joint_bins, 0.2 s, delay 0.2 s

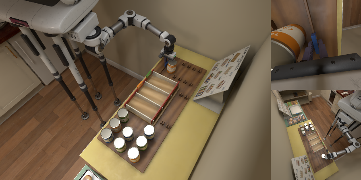R joints -81 91 97 101 91 83 80, 680 259 44, 0 0 -100, -98 19 0, 17. Torso joints 678. Base. Camera 905 -682 1093, -28 48 -83, 91 42 -6

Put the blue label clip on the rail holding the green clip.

128 129 127 129 127 129 128 0 128 128 128 128
